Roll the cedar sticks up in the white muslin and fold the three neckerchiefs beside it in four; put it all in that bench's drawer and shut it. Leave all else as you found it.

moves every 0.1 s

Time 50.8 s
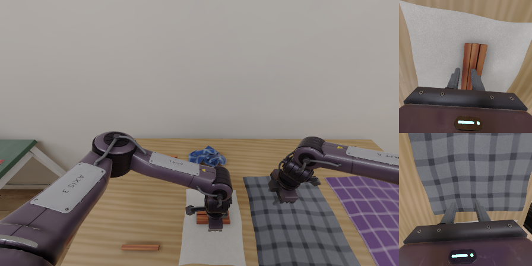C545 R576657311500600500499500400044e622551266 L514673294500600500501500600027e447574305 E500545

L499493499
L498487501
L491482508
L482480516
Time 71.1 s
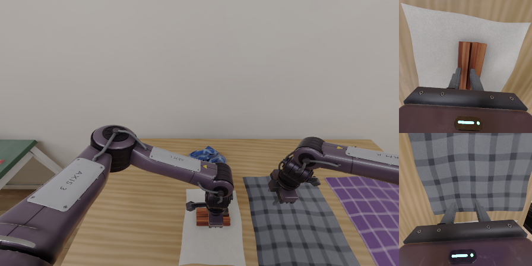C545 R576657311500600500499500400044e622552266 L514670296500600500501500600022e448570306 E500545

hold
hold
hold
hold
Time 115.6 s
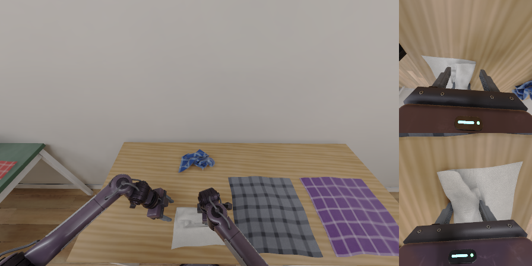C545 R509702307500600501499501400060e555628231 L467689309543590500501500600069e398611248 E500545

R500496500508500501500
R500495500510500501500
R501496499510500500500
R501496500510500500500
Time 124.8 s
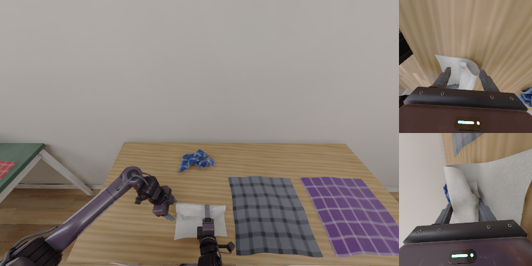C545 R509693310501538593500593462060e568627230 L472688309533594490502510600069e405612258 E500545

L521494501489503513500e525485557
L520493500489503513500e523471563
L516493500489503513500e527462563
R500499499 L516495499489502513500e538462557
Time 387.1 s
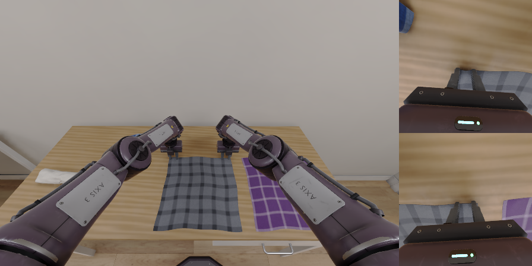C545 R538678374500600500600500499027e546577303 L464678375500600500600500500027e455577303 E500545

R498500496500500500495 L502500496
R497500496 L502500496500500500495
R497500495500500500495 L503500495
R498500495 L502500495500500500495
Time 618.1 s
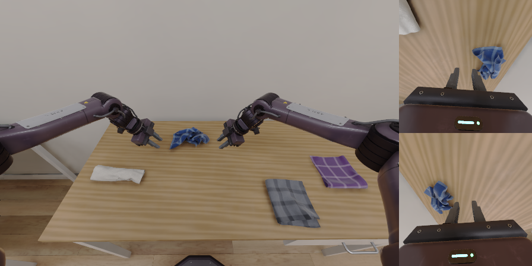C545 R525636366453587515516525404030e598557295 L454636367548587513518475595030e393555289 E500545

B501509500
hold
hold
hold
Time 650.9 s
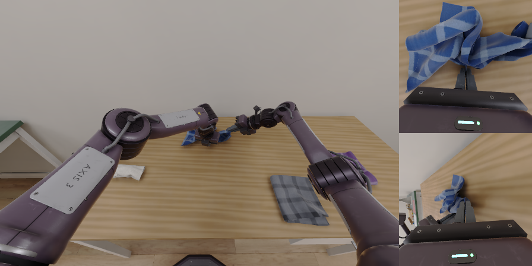C545 R539639393436568536573568501003e584586293 L513654380510594532595500470003e459558306 E500545

Re506487503
Re506487503
Re505488503
Re504488503
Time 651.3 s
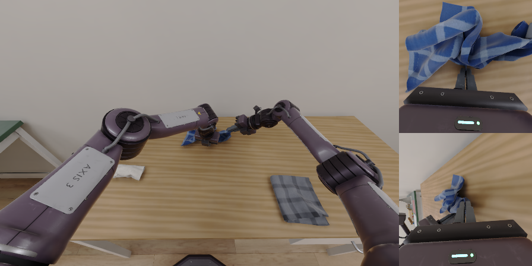C545 R540640393436568536573568501003e588581293 L513654380510594532595500470003e459558306 E500545

Re504487503
Re503487503
Re503487503
Re503486503
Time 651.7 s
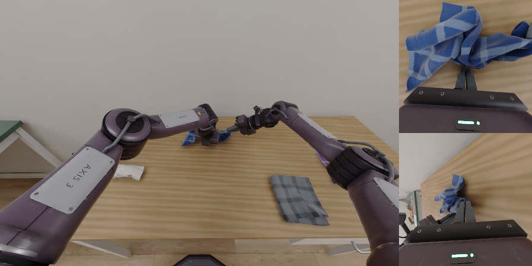C545 R539640393436568536573568501003e592576293 L513654380510594532595500470003e459558306 E500545

Re502486503
Re500488504
Re500487504
Re499487504
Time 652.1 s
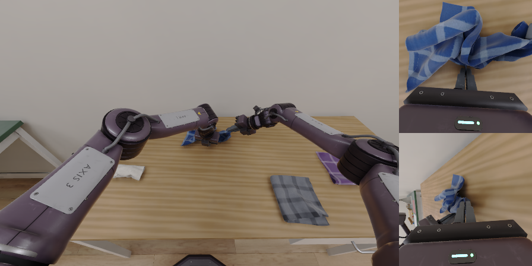C545 R539639393436568536573568501003e595570294 L513654380510594532595500470003e459558306 E500545

Re498488504
R498497498501501499500 L498497495500501500500
R498495497501503497500e502493502 L497493492499501500500
R497491496500505494500 L496485487498502500500
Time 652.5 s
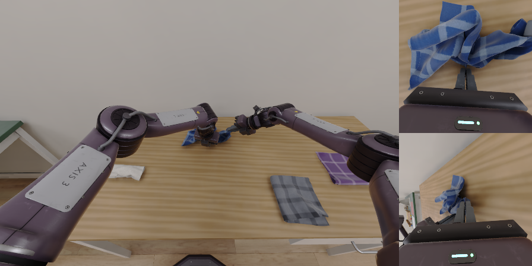C545 R539639392440570539575566499003e597566293 L512652378510594531595500469003e457557306 E500545

R497486495500508492500 L495479480497504501500
R495484494501509490500 L493475476497505502500
R496482494501510489500 L493473474497505501500
R496480494500510489500 L493471474496505501500e485476499
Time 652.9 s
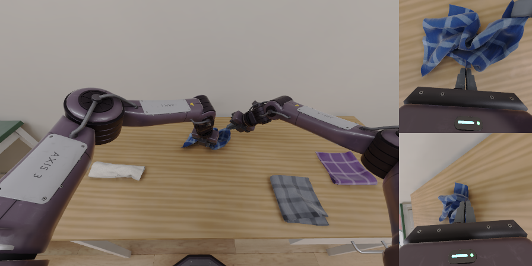C545 R538631390457577547583554488003e601560292 L510641368511596527592500462003e448547308 E500545

R496478493499510489500 L493469473496505501500
R496474491499510489500 L494467472496504502500
R496470489498509489500 L493464471496504502500
R497468487497508489500 L493462472496504502500
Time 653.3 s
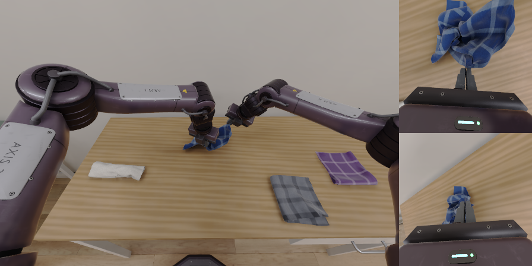C545 R537620387477584550588539474003e599553293 L507626357510597521590500456003e440535306 E500545

R496468487496508490500 L493462472496504502500
R496468487496508490500 L493462472496504502500
R496467487496508490500e476471510 L493462472496504502500
R497467486496508491500e474468509 L493462472496503501500
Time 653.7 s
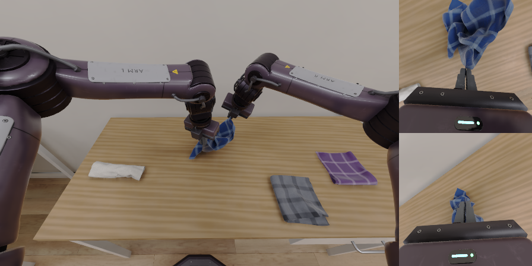C545 R536605381496588547589525462003e592542297 L504609345508598515587500450003e434525302 E500545

R497466486496508491500e473468506 L493461473496503501500e494471486
R497465486496507492500e472466503 L493460474497504502500e498464481
R498463487496506493500e473464499 L494459475497503502500e499465479
R500462488497506495500e475464495 L495459476498503501500e497469479
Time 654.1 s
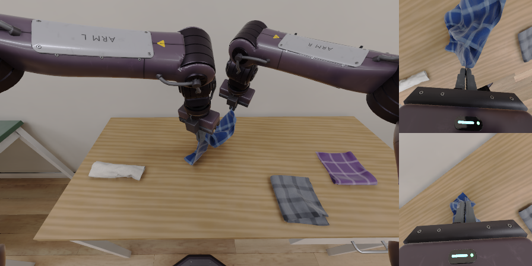C545 R535590376510590541587513452003e582526297 L502592334507599511584500446003e431511294 E500545

R500462488498505495500e476465492 L495459477498503501500e497470476
R500462488497505495500e475467490 L495459477498503501500e498473475
R499462488497505496500e472469488 L495459477498503501500e499473473
R499463488498505496500e472471486 L495461478498502501500e499478475
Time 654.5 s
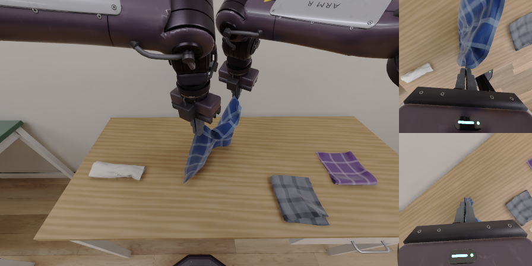C545 R535573372519591537583505445003e573511292 L499574324506599508582500442003e429498282 E500545

R500465489498505496500e471473485 L495464479498502501500e500482477
R501473492499504496500e475480488 L496472484e501484480
R500482494499502497500e482488493 L498482490499501500500e503488485
R500492497e489495497 L500491495
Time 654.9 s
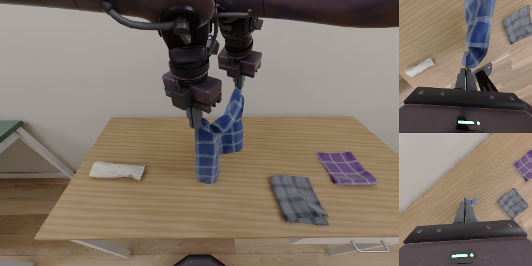C545 R535563369525591534581500441003e563501287 L498563319506600506580499441003e429491274 E500545

R501498499
L500499499
hold
hold
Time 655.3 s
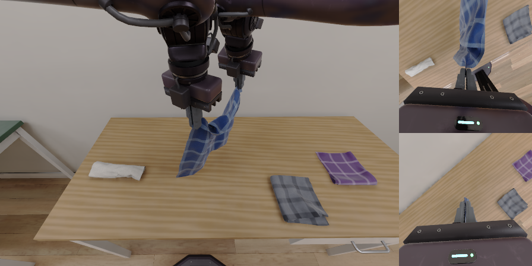C545 R535563369525591534581500441003e562500286 L498563318505600506580499441003e428490272 E500545

hold
hold
R500500499 L500500500
L501500500
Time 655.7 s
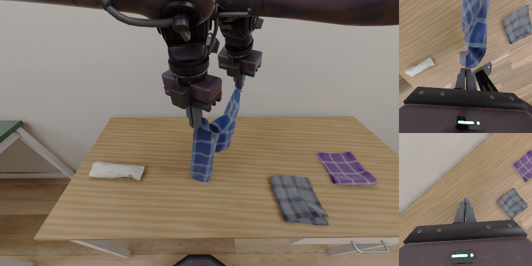C545 R535563369525591534581500441003e563500286 L498563319506600506581499441003e429490272 E500545

hold
hold
hold
hold
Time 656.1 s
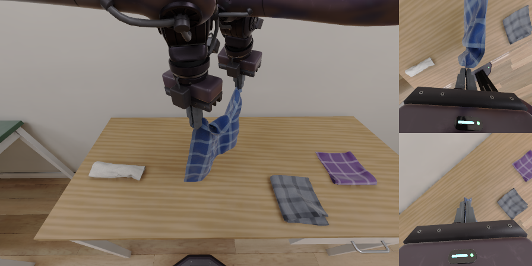C545 R535563369525591534581500441003e563501286 L498563319506600506581499441003e429490273 E500545

hold
hold
hold
hold
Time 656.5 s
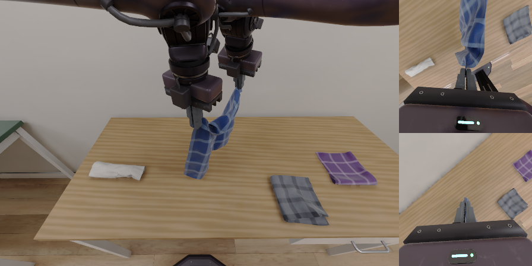C545 R535563369525591534581500441003e563500286 L498563319506600506581499441003e429490272 E500545

hold
hold
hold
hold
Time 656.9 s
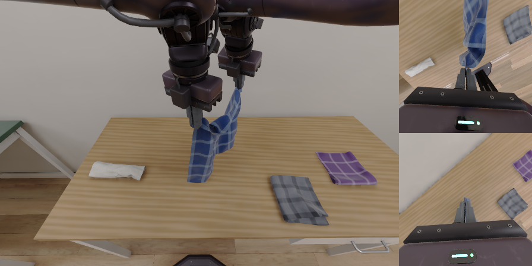C545 R535563369525591534581500441003e563501286 L498563319506600506581499441003e429490273 E500545

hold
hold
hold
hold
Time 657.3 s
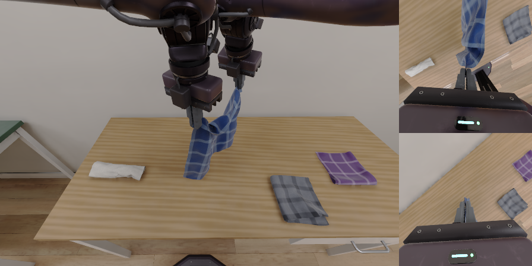C545 R535563369525591534581500441003e563500286 L498563319506600506581499441003e429490273 E500545

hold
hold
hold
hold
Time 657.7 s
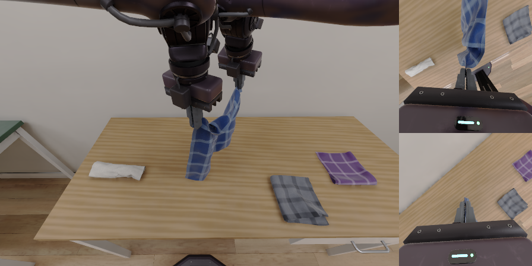C545 R535563369525591534581500441003e563500286 L498563319506600506581499441003e429490273 E500545

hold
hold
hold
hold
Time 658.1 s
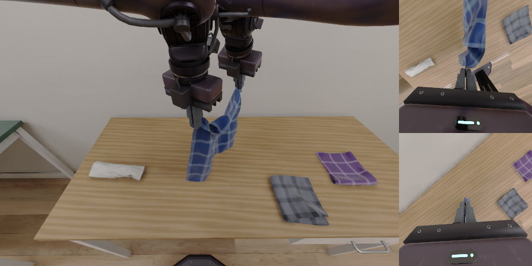C545 R535563369525591534581500441003e563500286 L498563319506600506581499441003e429490273 E500545

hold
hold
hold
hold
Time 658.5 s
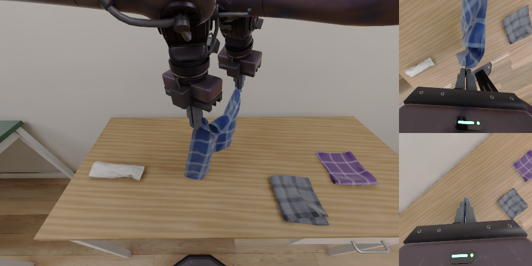C545 R535563369525591534581500441003e563500286 L498563319506600506581499441003e429490273 E500545

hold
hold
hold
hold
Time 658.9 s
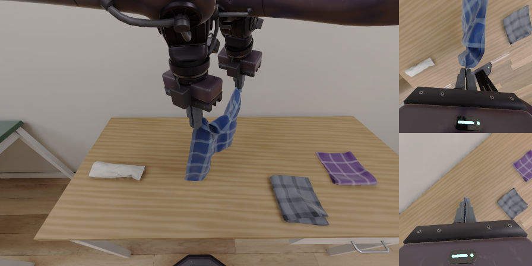C545 R535563369525591534581500441003e563500286 L498563319506600506581499441003e429490273 E500545

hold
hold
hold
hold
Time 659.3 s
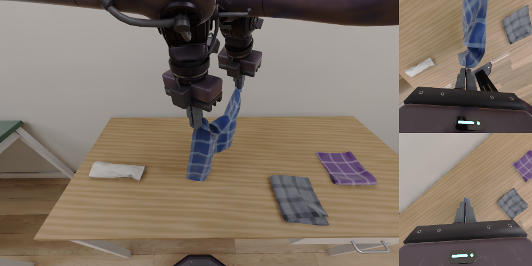C545 R535563369525591534581500441003e563500286 L498563319506600506581499441003e429490273 E500545

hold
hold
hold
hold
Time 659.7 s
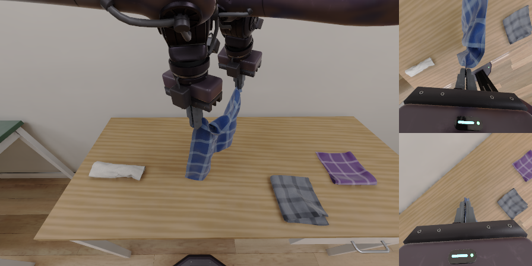C545 R535563369525591534581500441003e563500286 L498563319506600506581499441003e429490273 E500545

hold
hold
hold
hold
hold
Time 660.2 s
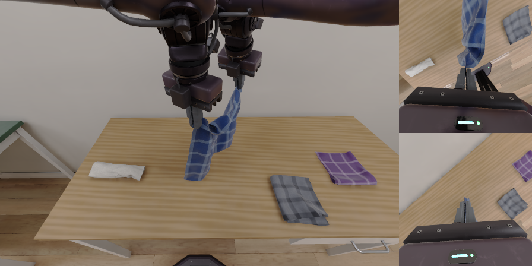C545 R535563369525591534581500441003e563500286 L498563319506600506581499441003e429490273 E500545

B497500500
B486500501
B471499502
B459499503
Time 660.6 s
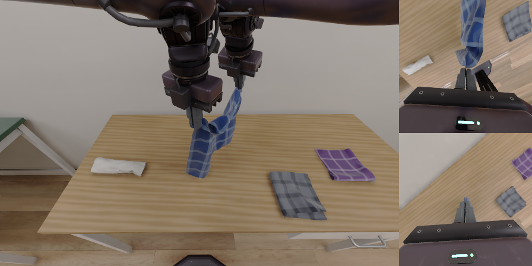C546 R535563367525591533580499441003e563500285 L498563317505600505581499441003e429490272 E500545

B455499504
B461499503
B475499502
hold
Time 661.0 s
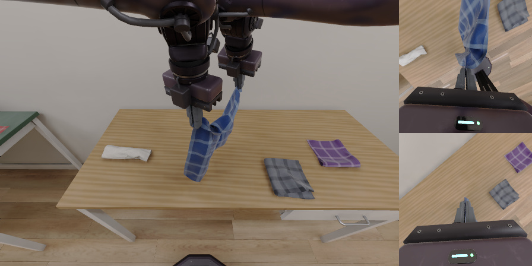C545 R535561370525590535581501441003e563501290 L498562320506600508580500441003e429491277 E500545

hold
hold
hold
hold
